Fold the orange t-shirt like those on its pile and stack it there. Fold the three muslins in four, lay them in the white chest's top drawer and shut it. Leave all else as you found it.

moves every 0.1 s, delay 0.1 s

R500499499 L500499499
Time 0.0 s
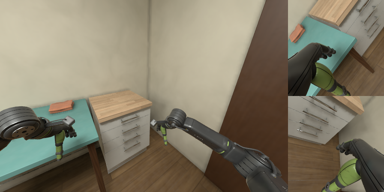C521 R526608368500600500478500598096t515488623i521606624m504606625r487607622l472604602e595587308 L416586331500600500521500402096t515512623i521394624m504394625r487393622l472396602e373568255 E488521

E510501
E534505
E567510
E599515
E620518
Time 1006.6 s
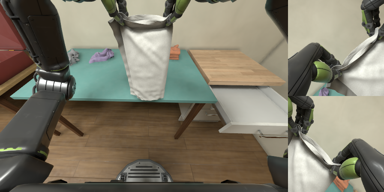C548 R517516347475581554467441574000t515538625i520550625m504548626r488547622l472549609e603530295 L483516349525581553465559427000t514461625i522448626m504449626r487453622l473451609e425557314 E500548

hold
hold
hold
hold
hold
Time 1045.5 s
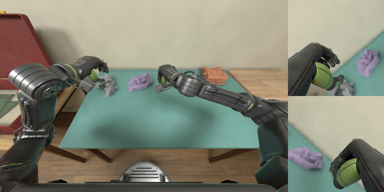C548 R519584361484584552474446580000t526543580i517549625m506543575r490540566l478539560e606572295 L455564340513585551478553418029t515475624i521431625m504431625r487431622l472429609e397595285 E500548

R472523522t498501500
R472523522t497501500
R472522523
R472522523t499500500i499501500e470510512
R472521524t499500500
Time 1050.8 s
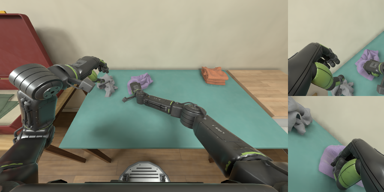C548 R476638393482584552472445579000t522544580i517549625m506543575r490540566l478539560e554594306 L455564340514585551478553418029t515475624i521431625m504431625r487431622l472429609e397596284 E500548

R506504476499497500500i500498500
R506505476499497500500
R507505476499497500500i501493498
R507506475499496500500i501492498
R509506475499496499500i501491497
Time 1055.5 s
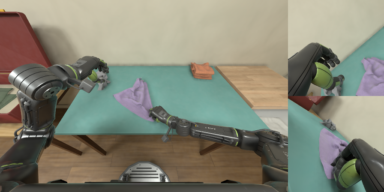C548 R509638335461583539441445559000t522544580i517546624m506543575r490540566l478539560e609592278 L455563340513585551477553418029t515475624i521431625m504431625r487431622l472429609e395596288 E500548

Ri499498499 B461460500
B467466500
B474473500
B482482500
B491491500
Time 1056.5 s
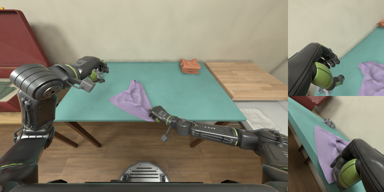C548 R509638335461584538441445559000t522544580i518545623m506543575r490540566l478539560e612592276 L455564341514585551478553418029t515475624i521431625m504431625r487431622l472429609e397596284 E500548

Ri499500500
Ri499498499
hold
Ri499500500
R500499499i498501500
R504499498
R508500498500499500500i498501500
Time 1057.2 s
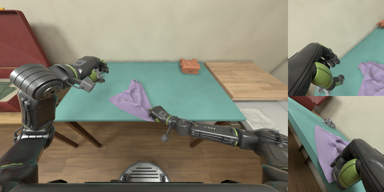C548 R509638334461584538441445559000t522544580i517546624m506543575r490540566l478539560e612592276 L455564341514585551478553418029t515475624i521431625m504431625r487431622l472429609e397596285 E500548

R513500496500498500500
R517500495500497500500i498502500
R519501496500497500500i498502500
R520501498500498500500
R521502499500498499500
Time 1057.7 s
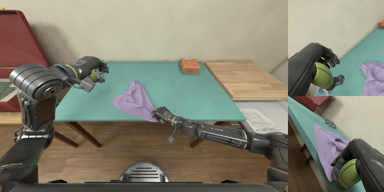C548 R516639333460584537439445557000t522544580i517547624m506543575r490540566l478539560e617589271 L455564341514585551478553418029t515475624i521431625m504431625r487431622l472429609e397596285 E500548

R521502500500498499500
R521502501500498500500
R522502500500498500500i498501500
R522502500500498500500
R522502501500498500500
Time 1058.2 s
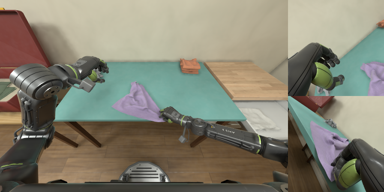C548 R527639332458584535436445554000t522544580i517549625m506543575r490540566l478539560e622586263 L455564341514585551478553418029t515475624i521431625m504431625r487431622l472429609e397596285 E500548

R521503501500498500500
R522503501500498499500
R522502500500498499500i499499500
R522502500i499498499
R521503501500498500500
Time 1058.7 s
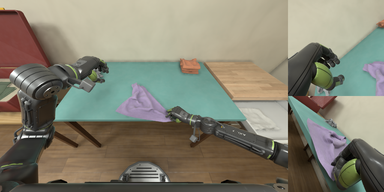C548 R539639333457584534434445551000t522544580i517551625m506543575r490540566l478539560e625584256 L455564341514585551478553418029t515475624i521431625m504431625r487431622l472429609e397596285 E500548

R521502501500497500500i499497499
R522502501i500491497
R522502500500498499500i500492498
R521502500500497499500i500491497
R521503501i500491497
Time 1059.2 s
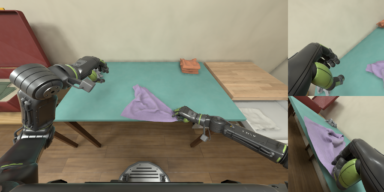C548 R550639333455584532432445549000t522544580i516553626m506543575r490540566l478539560e627583251 L455564341514585551478553418029t515475624i521431625m504431625r487431622l472429609e397596285 E500548

R521503501499498500500
R522504500499497500500i500494498
R519504500500498499500i500494498
R514503500500499499500i500493498
R508503500i501492497
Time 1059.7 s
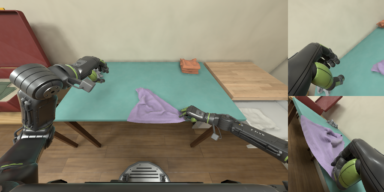C548 R560639333454583530430445546000t522544580i517550625m506543575r490540566l478539560e628580249 L455564341514585551478553418029t515475624i521431625m504431625r487431622l472429609e397596285 E500548

hold
R502503500i501492497
hold
Ri501491497
hold
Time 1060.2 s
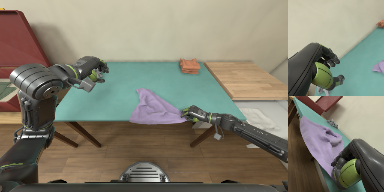C548 R562639333454584530430445545000t522544580i517549625m506543575r490540566l478539560e629579249 L455564341513585551478553418029t515475624i521431625m504431625r487431622l472429609e397596285 E500548

hold
hold
hold
hold
R501504499500502499500
R500504498500506499500
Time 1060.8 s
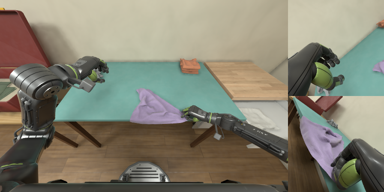C548 R562639333454584530430445545000t522544580i517547624m506543575r490540566l478539560e629579249 L455564341513585551478553418029t515475624i521431625m504431625r487431622l472429609e397596285 E500548

R500504498500509499500i500494498
R500504497500511499500
R500504497500512500500
R500503497500512500500
R500503496500512499500
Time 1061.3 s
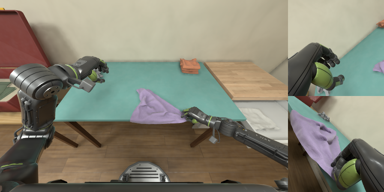C548 R562639333460584538439445557000t522544580i517548625m506543575r490540566l478539560e629579244 L455564341513585551478553418029t515475624i521431625m504431625r487431622l472429609e397596285 E500548

R499503496499512499500
R499503497499510499500
R500503498500507500500
hold
hold
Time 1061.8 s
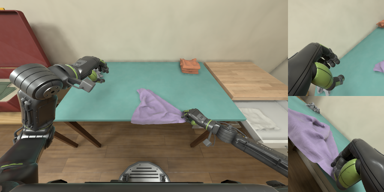C548 R562639332467584544449445567000t522544580i517548625m506543575r490540566l478539560e628582237 L455564341514585551478553418029t515475624i521431625m504431625r487431622l472429609e397596285 E500548

hold
R500497499499501499500
R501490498
R501483497500501500500
R501478494i499502501
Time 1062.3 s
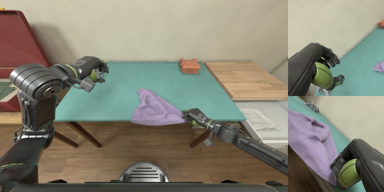C548 R563636331469584543450446568000t522544580i518543623m506543575r490540566l478539560e629580236 L455564341513585551478553418029t515475624i521431625m504431625r487431622l472429609e397596285 E500548

R501478491501501501500i499503501
R502480488502502501500i499503501
R504482485503502502500i500502501
R505483482504501503500
R507485479506502504500
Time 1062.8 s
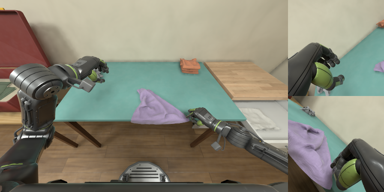C548 R564625325467582547453443567000t522544580i518546624m506543575r490540566l478539560e630574228 L455564341514585551478553418029t515475624i521431625m504431625r487431622l472429609e397596285 E500548

R509487478506502504500i500501500
R507490481505502503500
R505494486504501502500
R502497493
R500499498501500501500i500499500
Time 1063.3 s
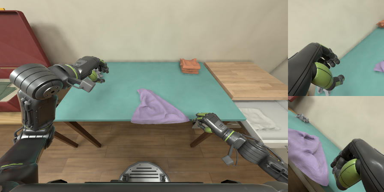C548 R568620316464575555459434563000t522544580i518547624m506543575r490540566l478539560e625576210 L455564341513585551478553418029t515475624i521431625m504431625r487431622l472429609e397596285 E500548

hold
Ri500499500
Ri500501500
hold
R499500500
